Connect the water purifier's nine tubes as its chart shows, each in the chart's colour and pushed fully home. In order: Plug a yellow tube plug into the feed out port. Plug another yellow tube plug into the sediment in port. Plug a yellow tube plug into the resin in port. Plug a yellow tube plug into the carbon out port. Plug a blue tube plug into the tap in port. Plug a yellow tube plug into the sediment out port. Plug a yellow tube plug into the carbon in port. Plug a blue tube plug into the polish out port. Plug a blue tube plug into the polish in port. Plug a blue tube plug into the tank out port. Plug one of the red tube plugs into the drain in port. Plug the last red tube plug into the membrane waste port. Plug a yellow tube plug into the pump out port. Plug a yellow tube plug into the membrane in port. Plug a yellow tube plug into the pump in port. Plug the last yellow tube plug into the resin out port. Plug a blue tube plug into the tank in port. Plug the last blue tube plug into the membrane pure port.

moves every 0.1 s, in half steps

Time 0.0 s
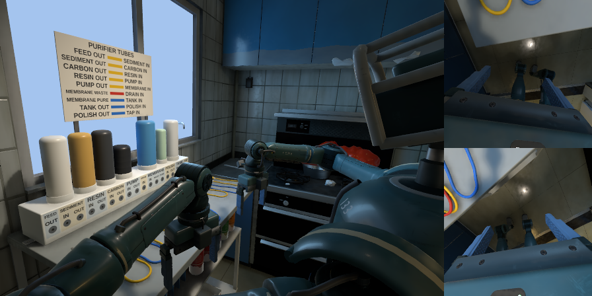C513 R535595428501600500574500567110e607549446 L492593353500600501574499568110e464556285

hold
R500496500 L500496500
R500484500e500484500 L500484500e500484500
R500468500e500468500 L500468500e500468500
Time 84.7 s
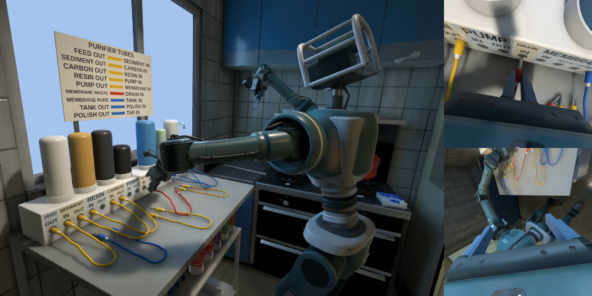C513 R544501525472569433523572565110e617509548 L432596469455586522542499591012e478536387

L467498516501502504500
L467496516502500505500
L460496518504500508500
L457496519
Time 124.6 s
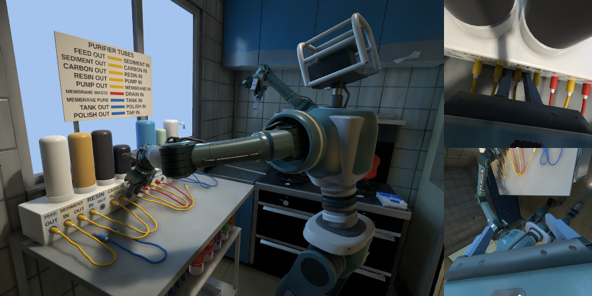C513 R544501526472569433523572565110e617509548 L418595454455586522542499591026e480536378

L543466517500512500500
L560478540500524500500
L573490559500534500500
L580496570500538500500
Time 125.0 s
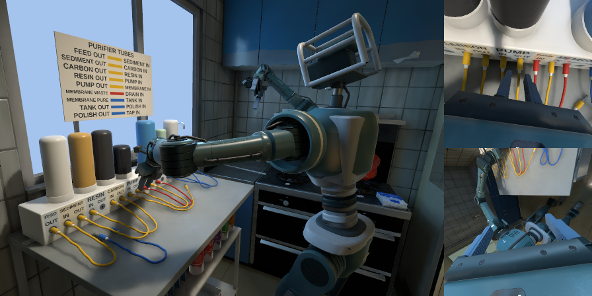C513 R544501525472569433523572565110e617509548 L430589461458586528555499583026e481535376

L584498576502540501500e493500521
L584498576502540501500e491500526
L582498575502540501500e491502526
L584500576501540498500e490508537
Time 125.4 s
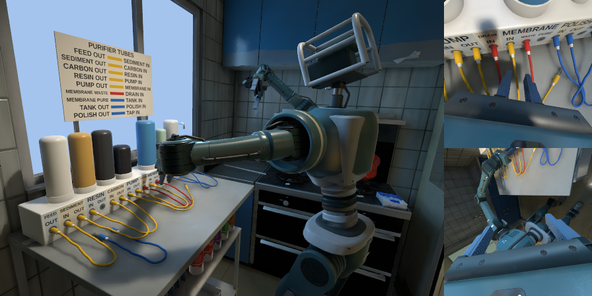C513 R544501526472569433523572565110e617509548 L447589476467586540577500564026e479535381

L583502573501540498500e489508543
L581506570502538501500e490506541
L567518557502532501500
L547524542502524501500
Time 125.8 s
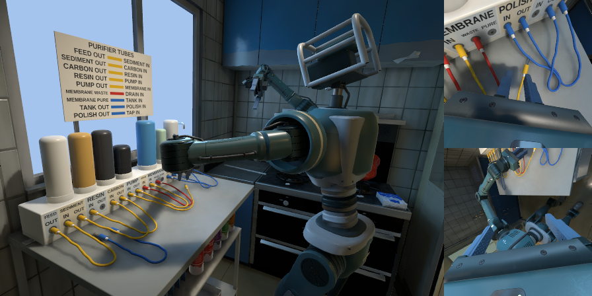C513 R544501526472569433523572565110e617509548 L464590490479585548591500541026e477537389

L524522521501512498500
hold
hold
L500498500500500500500
L499504502
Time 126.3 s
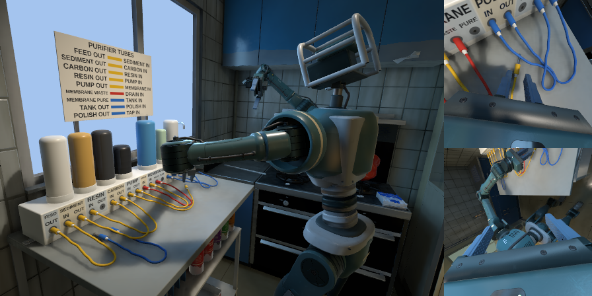C513 R544500525472569433523572565110e617509548 L467593493482585549593499536026e477538392

L494522513
L490544522497498501500
L491554520
L494548513
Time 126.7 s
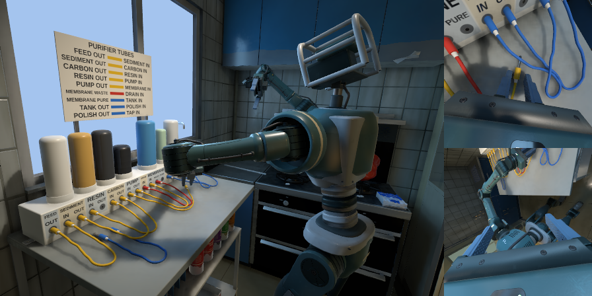C513 R544501525472569433523572565110e617509548 L466599496481586548593500537026e477541396

L497530503
L500510500500500500500
hold
L500500500498500499474
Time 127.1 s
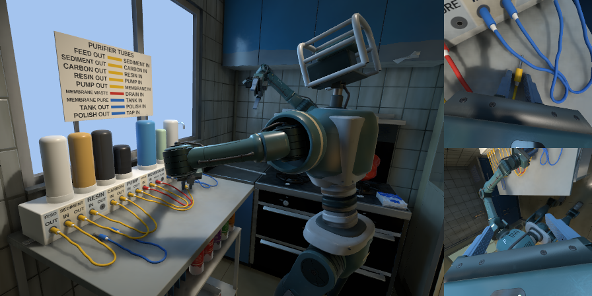C513 R544501525472569433523572565110e617509548 L465604497481586548593500537026e477543397

hold
hold
hold
hold
hold
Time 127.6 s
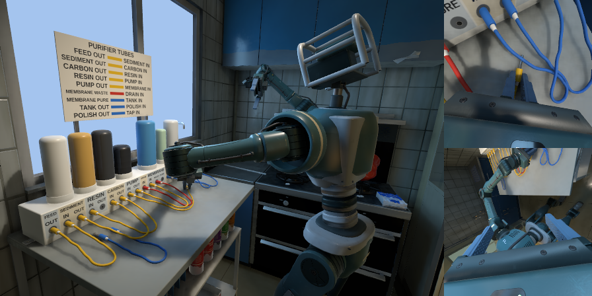C513 R544501526472569433523572565110e617509548 L465604497481586547593500537012e477543397

L500500500502488501500
L500500500502476501500
L500498500500468500500
L499498502500466500500
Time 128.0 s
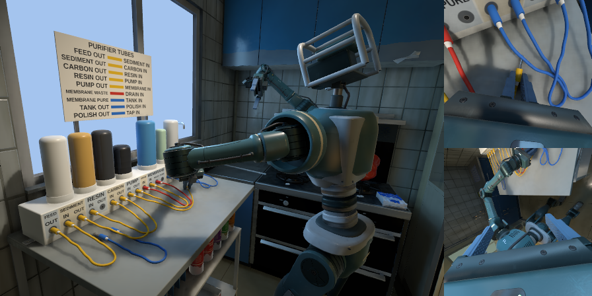C513 R544501525472569433523572565110e617509548 L465604497475586545587500550012e477544399

L497498501500464500500
L498498499500462500500e500502525
L498498499499462502500
L500498500499462502500
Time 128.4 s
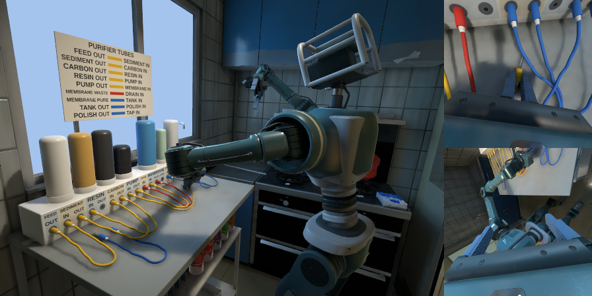C513 R544500525472569433523572565110e617509548 L465604497464586536570500571012e477545403

L500498500500462500500
L498498499500462500500
L498492499500466500500
L498478499500472500500
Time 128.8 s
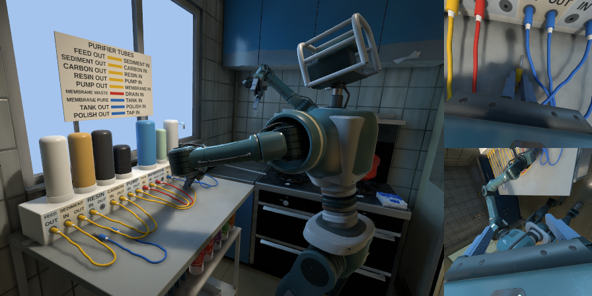C513 R544501525472569433523572565110e617509548 L465603497456586525549500587012e478547409

L497450497500484500500
L492432487e493466491
L474448453
L452476418
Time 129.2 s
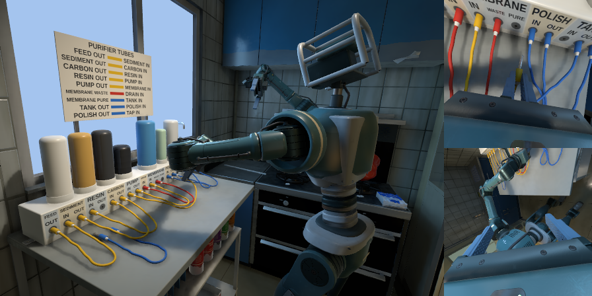C513 R544501526472569433523572565110e617509548 L463592493454586522543500590012e477541406

L436494391
L427498380
L427500373498498499500
L425500373
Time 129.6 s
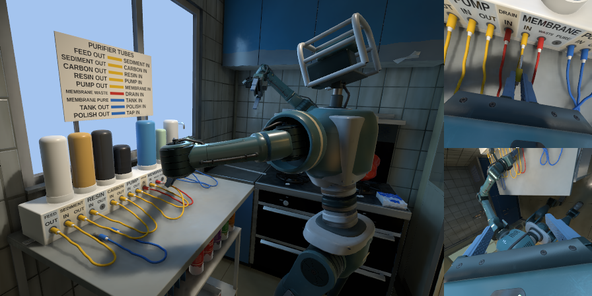C513 R544501525472569433523572565110e617509548 L448591469454586522543500590012e479538382

L425500373
L425500373
L425500373
L427500375
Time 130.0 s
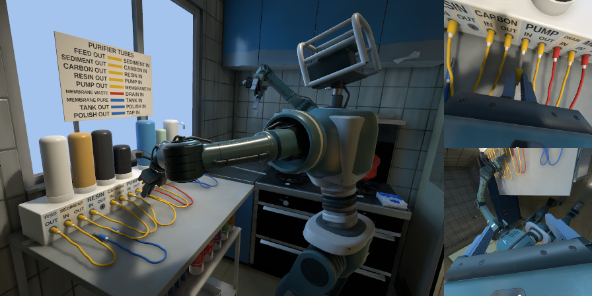C513 R544501525472569433523572565110e617509548 L431591442454586522542500591012e487532363

L427504386498500499500
L430510404
L437520444
L448528480500500500500
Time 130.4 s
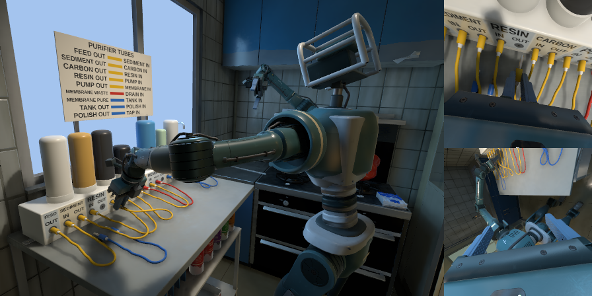C513 R544500525472569433523572565110e617509548 L416593423454586521542500591012e491530357

L472520503
L490508503
hold
hold
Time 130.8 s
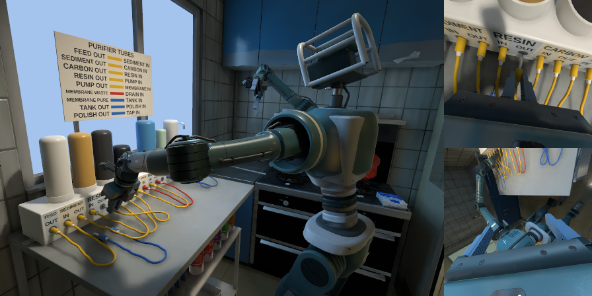C513 R544501525472569433523572565110e617509548 L413596423454586521542500591012e489531359

L489502507
L478502514
L471500517
L467498516501500503500
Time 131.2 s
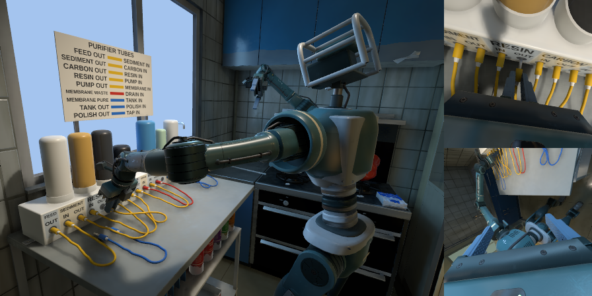C513 R544501525472569433523572565110e617509548 L409596425454586521542500591012e487533362

L464496517502500505500e483502526
L459494520504500508500
L455494520505500510500
L454496522
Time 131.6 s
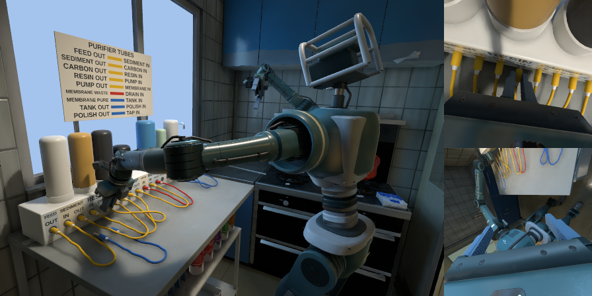C513 R545500525472569433523572565110e617509548 L406596426455587521542500591013e485534367

L462496519
hold
hold
hold
L487498508504500506500
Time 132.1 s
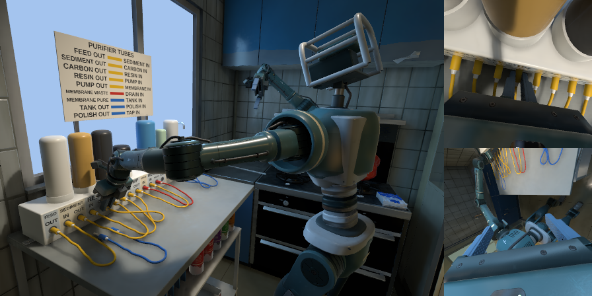C513 R545500525472569433523572565110e617509548 L405596427455587520542500591012e484534368

L499498502503500503500
L504500501
L504500501501500503510
hold
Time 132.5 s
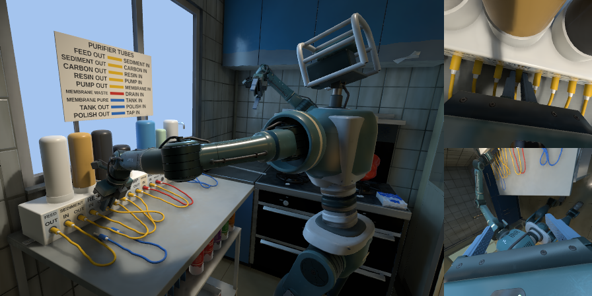C513 R544501526472569433523572565110e617509548 L405596427455587521542500591016e485534367

hold
hold
L501496498
L512474496
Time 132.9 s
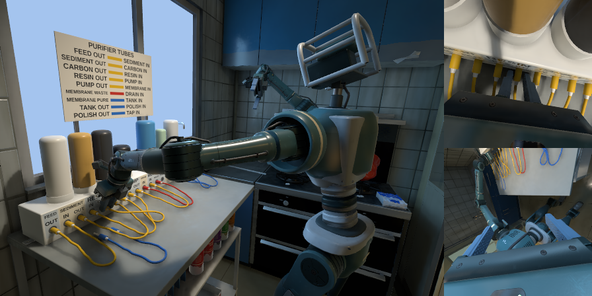C513 R544501525472569433523572565110e617509548 L405596427454587521542500591022e485533366

L524450491
L530438487500502500500
L532444481499508497500
L545464467497526490500
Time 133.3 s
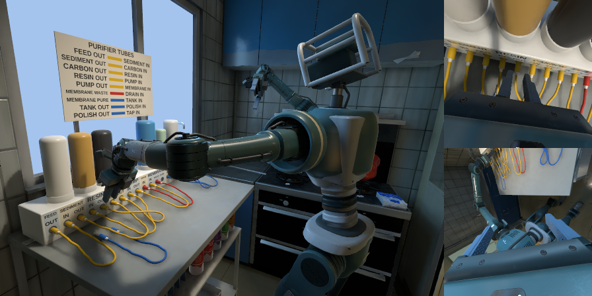C513 R544501525472569433523572565110e617509548 L411585424455587522544500590022e489530360

L566488449493546485500
L584498434488564481500
L595500427484572480500
L600500425481576481500
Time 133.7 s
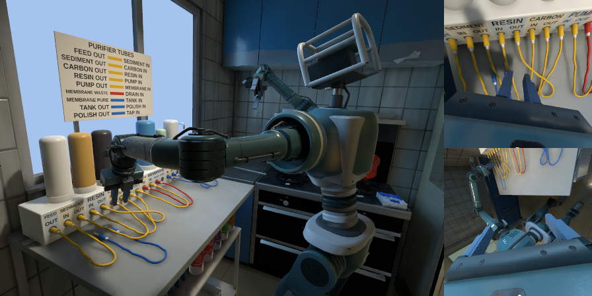C513 R544500525472569433523572565110e617509548 L424583413472592528572500570022e498526348

L601502423480578485500e552488454
L601502421477578488500
L601500421476578490500
L599500420475578493500
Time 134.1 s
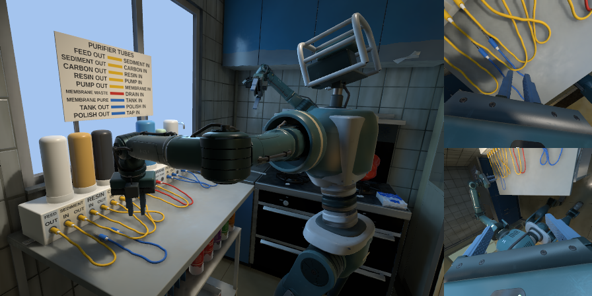C513 R544501525472569433523572565110e617509548 L448583395497598520599500515022e509523339

L599500422475578498500
L591510428477572500500
L579522436480560502500e564484473
L550542460487538502500
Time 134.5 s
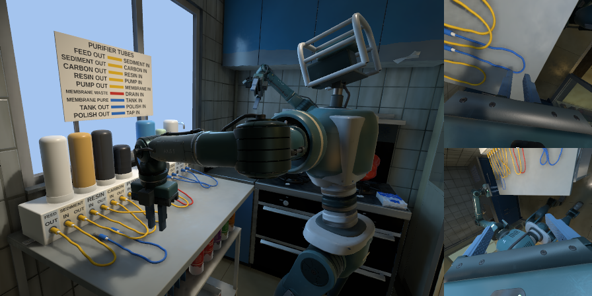C513 R544501526472569433523572565110e617509548 L466585379502600503594500465022e523518332

L521552482496518501500
L506538496
hold
hold
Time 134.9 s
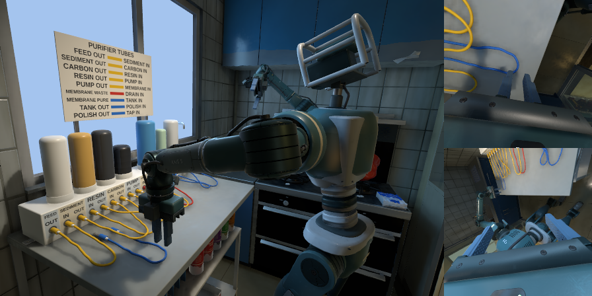C513 R544501525472569433523572565110e617509548 L469592377501600501590499457022e524518331

L500500500
L500506500
L500528500
L501552498497500501500
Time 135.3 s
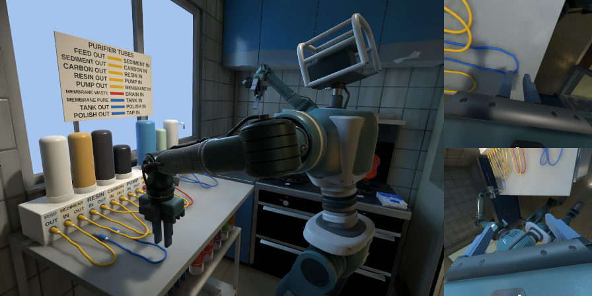C513 R544501525472569433523572565110e617509548 L469595377501600501590499457022e524518332

L501560498
L500554500
L500532500
hold
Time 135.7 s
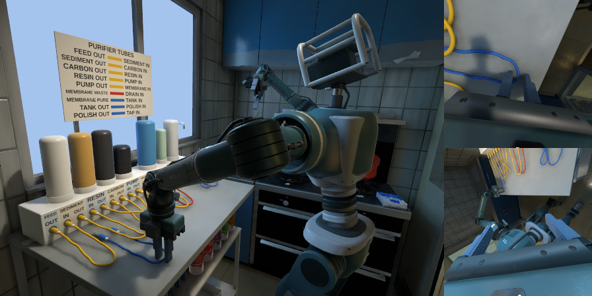C513 R544501525472569433523572565110e617509548 L469605377501600499590499457022e520518333

hold
L502500501500500500478
hold
hold
